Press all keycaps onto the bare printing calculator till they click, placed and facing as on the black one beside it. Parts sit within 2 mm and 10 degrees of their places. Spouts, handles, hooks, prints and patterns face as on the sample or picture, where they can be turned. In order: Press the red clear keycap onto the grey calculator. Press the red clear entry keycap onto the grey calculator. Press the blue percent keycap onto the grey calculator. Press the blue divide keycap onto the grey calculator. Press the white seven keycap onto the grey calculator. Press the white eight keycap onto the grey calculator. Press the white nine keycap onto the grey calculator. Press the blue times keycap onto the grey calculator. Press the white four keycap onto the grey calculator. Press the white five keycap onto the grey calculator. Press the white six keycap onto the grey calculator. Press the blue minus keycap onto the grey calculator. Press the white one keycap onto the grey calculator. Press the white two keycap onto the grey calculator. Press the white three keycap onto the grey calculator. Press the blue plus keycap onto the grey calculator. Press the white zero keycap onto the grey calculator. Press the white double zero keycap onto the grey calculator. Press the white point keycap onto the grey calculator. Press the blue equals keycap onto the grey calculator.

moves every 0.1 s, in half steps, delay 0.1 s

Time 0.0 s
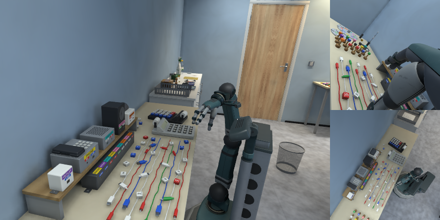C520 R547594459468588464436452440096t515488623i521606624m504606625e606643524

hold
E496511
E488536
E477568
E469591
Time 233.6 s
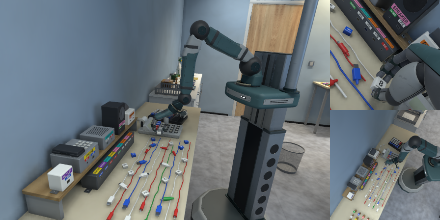C520 R498631526486599499401486494018t515528624i524561625m507562625e543495532

R512500628501530508500
R513500624503528509500
R514500603503524507500
R511504581501518504500
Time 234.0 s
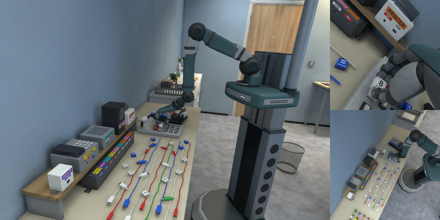C520 R500631550481598502403481514018t515528624i524561625m507562625e542497548

R505512547502512502500
R503520521
R501516506
hold
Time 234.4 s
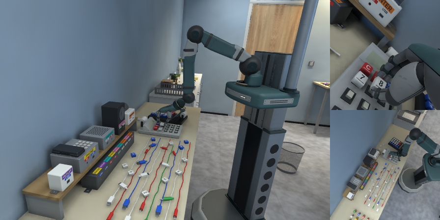C520 R501634556480598504404480519018t515528624i524561625m507562625e541500552

Rt502510498
hold
R500500500500502502500
R500502502489512502500
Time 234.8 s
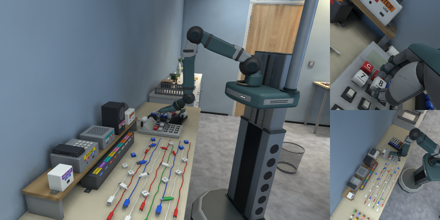C520 R501634556479598504404479519019t516528624i524561625m507562625e541501552

R501506504481520503500
R501510504485516504500
R502514502
R500512500498502500500
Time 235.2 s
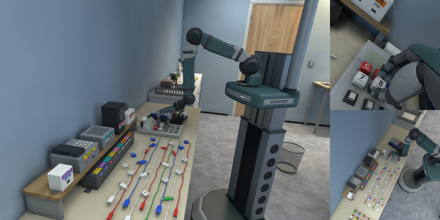C520 R501636557477597496407480531019t516528624i524561625m507562625e540503553

R500506500
hold
hold
hold
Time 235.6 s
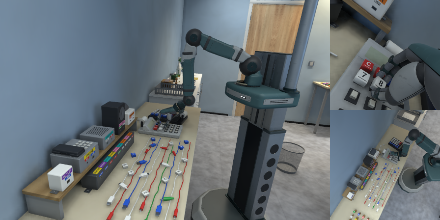C520 R501637557478597496407480531019t516528624i524561625m507562625e540504553

R500500500502500502500t500505499i500498499m500497499
R502500500501500504500t501500500i500499500m500499500
R502502498501500504500t500498500i500502500m500502500
R502500498501500504500t500496500i500504500m500505500
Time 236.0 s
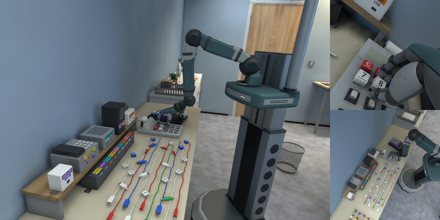C520 R501637557475597496408478531021t516526625i524562625m507562626e540505554

Rt499492500i500511500m500512500
R502496500t499494500i500509500m500510500
R507492497502496490500t499497500m500506500
R513490496505492481500t499498500
